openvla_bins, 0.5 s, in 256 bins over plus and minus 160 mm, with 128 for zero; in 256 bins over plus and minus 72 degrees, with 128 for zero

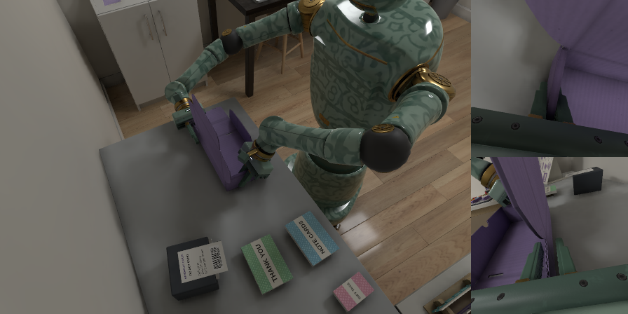R -120 -64 975, 46 84 -30, -89 40 -24, 22. L 17 76 894, -44 69 58, -46 -72 52, 9. Base. Camera 799, -3 -57 -82

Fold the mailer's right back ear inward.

104 84 146 129 128 127 50 128 127 127 128 128 128 0 128 128 128
